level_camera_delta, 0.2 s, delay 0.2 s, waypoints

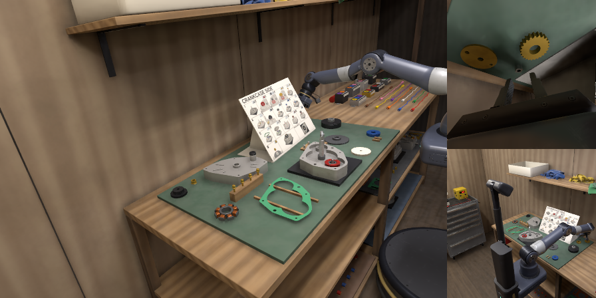R 320 528 1535, -54 81 -20, 35 0 -94, 37. Base. Camera 581, -5 40 92, 99 13 0

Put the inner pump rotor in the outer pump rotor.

R501520502499506501500 B500500500
